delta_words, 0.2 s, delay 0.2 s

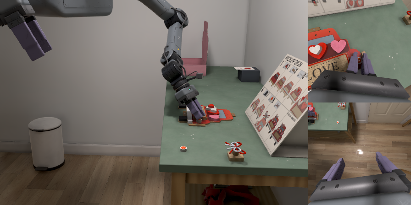R -248 95 687, 43 90 6, 16 -1 -99, 94. L 184 419 1175, 53 78 -35, -55 0 -83, 16. Camera 456, 0 30 95, 100 0 0

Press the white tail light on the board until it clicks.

R right 0 L right 1 down 13
